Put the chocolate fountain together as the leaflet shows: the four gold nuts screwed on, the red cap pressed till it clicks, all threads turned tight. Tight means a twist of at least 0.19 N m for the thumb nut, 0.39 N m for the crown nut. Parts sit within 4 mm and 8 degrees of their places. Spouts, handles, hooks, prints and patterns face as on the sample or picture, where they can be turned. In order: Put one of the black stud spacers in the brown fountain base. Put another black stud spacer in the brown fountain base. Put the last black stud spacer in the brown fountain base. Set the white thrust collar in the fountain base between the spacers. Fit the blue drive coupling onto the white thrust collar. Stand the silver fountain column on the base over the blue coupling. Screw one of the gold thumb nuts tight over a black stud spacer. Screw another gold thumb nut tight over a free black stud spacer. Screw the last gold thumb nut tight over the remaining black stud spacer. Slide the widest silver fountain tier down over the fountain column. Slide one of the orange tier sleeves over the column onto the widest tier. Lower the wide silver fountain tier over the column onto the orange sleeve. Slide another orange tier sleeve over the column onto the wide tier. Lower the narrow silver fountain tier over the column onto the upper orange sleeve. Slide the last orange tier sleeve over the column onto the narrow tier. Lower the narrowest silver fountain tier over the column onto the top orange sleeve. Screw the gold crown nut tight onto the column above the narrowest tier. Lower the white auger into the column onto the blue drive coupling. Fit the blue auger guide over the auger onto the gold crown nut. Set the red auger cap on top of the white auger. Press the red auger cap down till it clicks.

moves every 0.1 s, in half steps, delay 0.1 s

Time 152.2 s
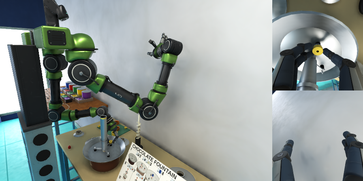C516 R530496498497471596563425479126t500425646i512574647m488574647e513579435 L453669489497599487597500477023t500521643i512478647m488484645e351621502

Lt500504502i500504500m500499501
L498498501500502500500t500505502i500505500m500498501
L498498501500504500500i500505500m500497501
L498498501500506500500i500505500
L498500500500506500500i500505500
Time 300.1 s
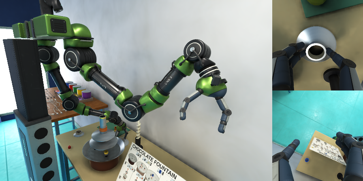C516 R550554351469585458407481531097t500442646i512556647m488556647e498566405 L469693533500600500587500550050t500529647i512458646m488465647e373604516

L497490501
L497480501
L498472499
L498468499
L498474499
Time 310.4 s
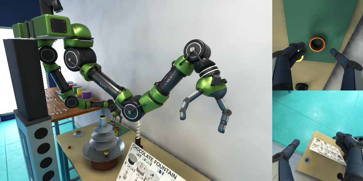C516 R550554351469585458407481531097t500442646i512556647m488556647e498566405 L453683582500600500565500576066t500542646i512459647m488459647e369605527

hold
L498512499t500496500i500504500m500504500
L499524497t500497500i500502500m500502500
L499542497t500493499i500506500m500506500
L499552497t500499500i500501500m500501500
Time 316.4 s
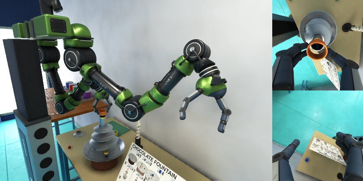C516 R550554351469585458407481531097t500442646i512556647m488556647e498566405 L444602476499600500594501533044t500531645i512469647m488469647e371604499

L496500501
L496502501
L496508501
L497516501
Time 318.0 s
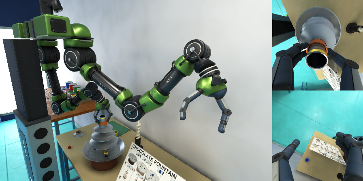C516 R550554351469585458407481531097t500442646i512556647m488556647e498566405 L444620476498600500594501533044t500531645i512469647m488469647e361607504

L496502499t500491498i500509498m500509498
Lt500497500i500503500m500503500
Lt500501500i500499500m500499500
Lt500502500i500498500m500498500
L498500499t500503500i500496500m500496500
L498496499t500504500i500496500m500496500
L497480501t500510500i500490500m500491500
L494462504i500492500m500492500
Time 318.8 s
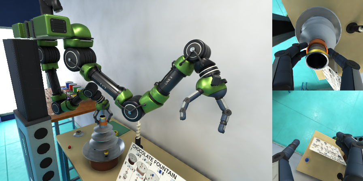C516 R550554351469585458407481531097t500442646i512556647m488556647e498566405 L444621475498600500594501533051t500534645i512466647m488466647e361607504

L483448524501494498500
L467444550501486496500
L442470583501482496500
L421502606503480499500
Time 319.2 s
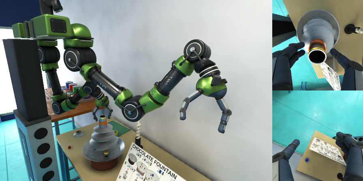C516 R550554351469585458407481531097t500442646i512556647m488556647e498566405 L443615477499600500594501534067t500543645i512458647m488459647e362607504

L407536617504480501500
L400558617505480504500
L400570613505480504500
L399578610507480505500
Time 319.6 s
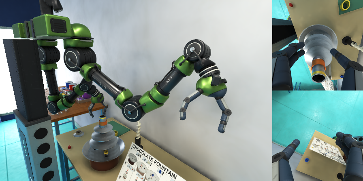C516 R550554351469585458407481531097t500442646i512556647m488556647e498566405 L432616493500600501590500544067t500543645i512458647m488458647e347609511

L399580608506480506500
L400582606508480507500
L398584606508478507500
L399586604510478508500
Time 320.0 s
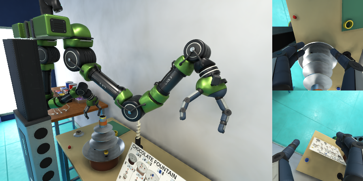C516 R550554351469585458407481531097t500442646i512556647m488556647e498566405 L417628510497600503584501554067t500543645i512458647m488458647e324607516

L397586603511478506500
L396586601512478507500
L396588599512476507500
L394590598512474507500
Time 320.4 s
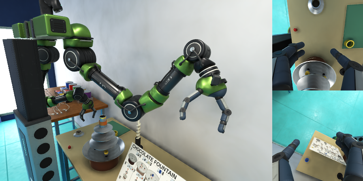C516 R550554351469585458407481531097t500442646i512556647m488556647e498566405 L399643529492599508576501564067t500543645i512458647m488458647e305601512

L395592596514474507500
L396594594514474507500
L399598591514472507500
L403604586515472505500
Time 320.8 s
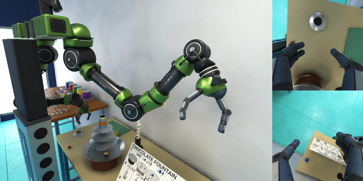C516 R549554350469585458407481531097t500442646i512556647m488556647e498566405 L385655542487598512568500573068t500543645i512458647m488458647e297596498

L414608573513474505500
L430606560509478503500
L453594541506484502500
L472574526504490499500
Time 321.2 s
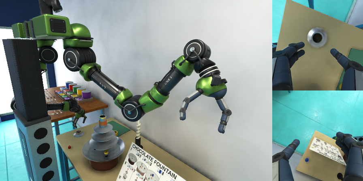C516 R549554350469585458407481531097t500442646i512556647m488556647e498566405 L370673556481597516555497583068t500543645i512458647m488458647e304595483

L487548512
hold
hold
L497502501500500500500
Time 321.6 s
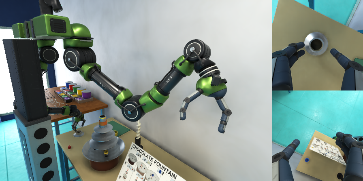C516 R550554351469585458407481531097t500442646i512556647m488556647e498566405 L366683559481597517552495585068t500543645i512458647m488458647e309597481

hold
hold
L498514499
L498528499
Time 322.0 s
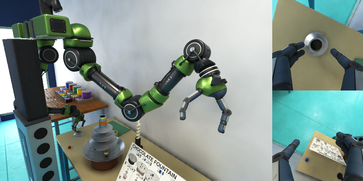C516 R550554350469585458407481531097t500442646i512556647m488556647e498566405 L366683559480597517552495585068t500543645i512458647m488458647e309597481

L499546497
L500554500
L500552500
L498544499
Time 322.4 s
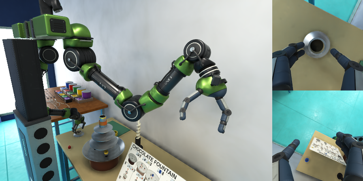C516 R549554350469585458407481531097t500442646i512556647m488556647e498566405 L366690559480597517552495585068t500543645i512458647m488458647e310598483

L498528499
hold
hold
hold
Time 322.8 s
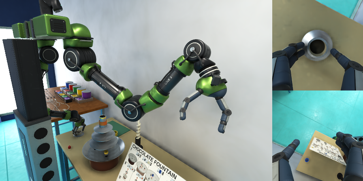C516 R550554351469585458407481531097t500442646i512556647m488556647e498566405 L366694559480597517552495585068t500543645i512458647m488458647e312599485

hold
Lt500485501i500512500
Lt500488502i500511500
Lt500487501i500513499
Lt500487500i500512499
Lt500486499i500513498
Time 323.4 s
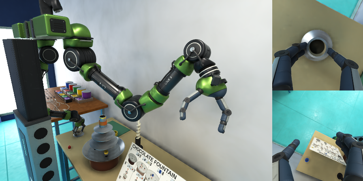C516 R550554350469585458407481531097t500442646i512556647m488556647e498566405 L366694559480597517552495585053t500533647i512466647m488458647e312599485

hold
Lt500489499i500515498
hold
hold
hold
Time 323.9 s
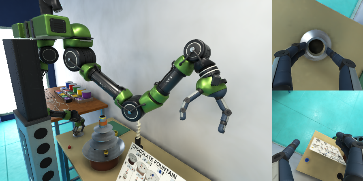C516 R549554350469585458407481531097t500442646i512556647m488556647e498566405 L366694559480597517552495585050t500529648i512464648m488458647e312599485

L497492501
L497482501
L497474501
L497470501
L500476500
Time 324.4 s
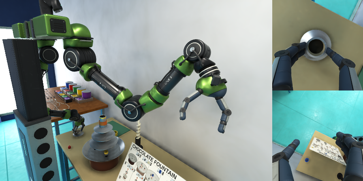C516 R549554351469585458407481531097t500442646i512556647m488556647e498566405 L366692559480597517552495585050t500529648i512464648m488458647e311599484

hold
hold
hold
hold
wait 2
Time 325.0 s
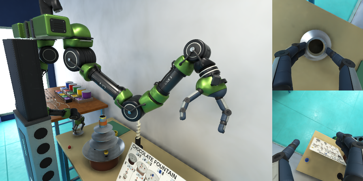C516 R550554350469585458407481531097t500442646i512556647m488556647e498566405 L366689559480597517552495585050t500529648i512464648m488458647e310598483

L497500501
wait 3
L501484498502502501500
L505464493501504503500
L515434482503510503500
L529410472503516503500
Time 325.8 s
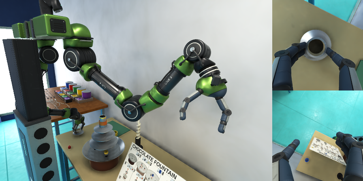C516 R550554351469585458407481531097t500442646i512556647m488556647e498566405 L367688559480596518552495585050t500529648i512464648m488458647e309598483

L545394459501522503500
L558386446499524502500
L567384437500526500500
L575386429500526500500
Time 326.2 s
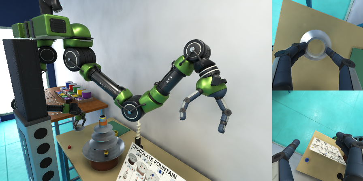C516 R549554350469585458407481531097t500442646i512556647m488556647e498566405 L371675554480596521559495580050t500529648i512464648m488458647e299595490

L579386422500528500500
L583386417501528498500
L585386412501526498500
L586386410501526496500
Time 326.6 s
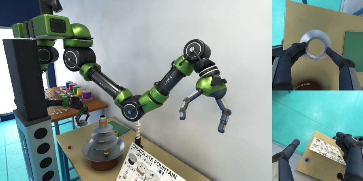C516 R549554351469585458407481531097t500442646i512556647m488556647e498566405 L385655542484596524572494570050t500529648i512464648m488458647e296596508

L587388406501526496500
L585388405504526495500
L586390403504524495500
L584390403506524496500
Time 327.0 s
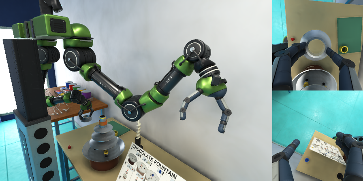C516 R550554351469585458407481531097t500442646i512556647m488556647e498566405 L397640530489596527580492560050t500529648i512464648m488458647e308602520

L585390401506522496500
L584392398506522496500
L584394396508522495500
L585396395508524495500
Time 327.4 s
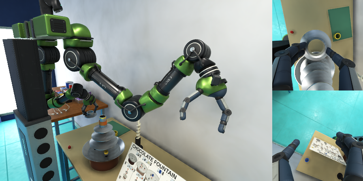C516 R550554351469585458407481531097t500442646i512556647m488556647e498566405 L413620513496595532587488548050t500529648i512464648m488458647e330608519

L586400393508524495500
L586406391506524496500
L588416385503526499500
L590428381499528502500
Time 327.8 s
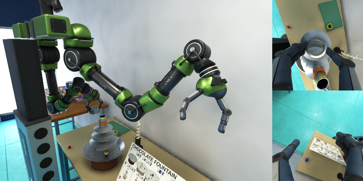C516 R550554351469585458407481531097t500442646i512556647m488556647e498566405 L427605497503593537592483536050t500529648i512464648m488458647e352609507

L582452385490530509500
L571478398481530517500
L547508428481524517500
L525528460485516512500
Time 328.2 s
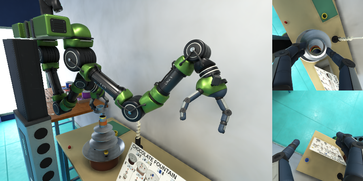C516 R550554350469585458407481531097t500442646i512556647m488556647e498566405 L441596478504594533597488521050t500529648i512464648m488458647e369604494

L508530484
hold
hold
hold
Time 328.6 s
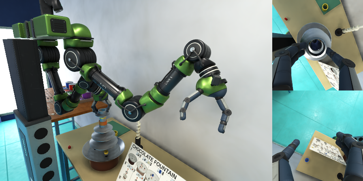C516 R550554351469585458407481531097t500442646i512556647m488556647e498566405 L444600473501596527599494515050t500529648i512464648m488458647e371603493

hold
hold
L497508501
L497516501
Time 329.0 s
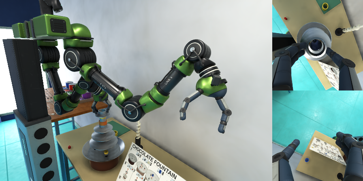C516 R550554350469585458407481531097t500442646i512556647m488556647e498566405 L445601473501596527599494515050t500529648i512464648m488458647e371603493

L497526501
L497530501
L496542501
L496552499
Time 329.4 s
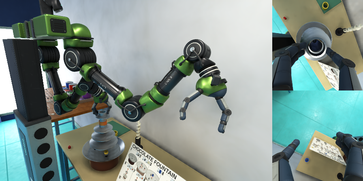C516 R550554351469585458407481531097t500442646i512556647m488556647e498566405 L445604473501596527599494515050t500529648i512464648m488458647e370604494

L496552499
L496546499
L497530501
hold
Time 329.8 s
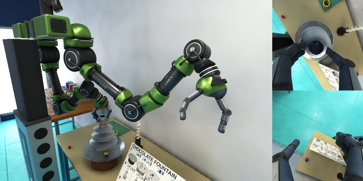C516 R550554351469585458407481531097t500442646i512556647m488556647e498566405 L445612473501596527599494515050t500529648i512464648m488458647e366605497

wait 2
L496502499t500493499i500512499
Lt500498500i500504500
Lt500501500i500499500m500499500
Lt500502500i500498500m500497500
L497498501t500503500i500497500m500496500
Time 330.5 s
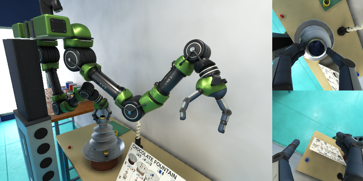C516 R550554351469585458407481531097t500442646i512556647m488556647e498566405 L445614473501596527599494515051t500529648i512464648m488458647e365605498

L497494501t500504499i500496500m500495500
L497476501t500517498i500489499m500489500
L494462504499502497500t500514498i500492499m500492500
L483460528496512492500t500510498i500497499m500496500
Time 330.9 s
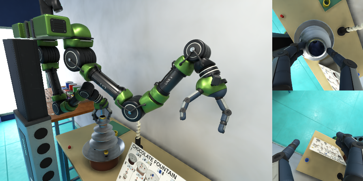C516 R550554351469585458407481531097t500442646i512556647m488556647e498566405 L445614473501596527599494515058t500533648i512460648m488454647e365605497

L472474560493520485500t500502499i500503500m500503500
L463502603485520484500t500499499i500504500m500505500
L461530632478514486500m500507500
L474560648477500492500m500507500
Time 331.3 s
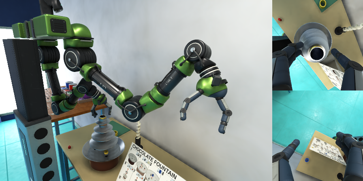C516 R550554350469585458407481531097t500442646i512556647m488556647e498566405 L442609480509597523599489508074t500545646i512456647m488450647e360607503

L492582646482488498500
L509598639489478502500
L519608635494472506500
L522612633494468504500
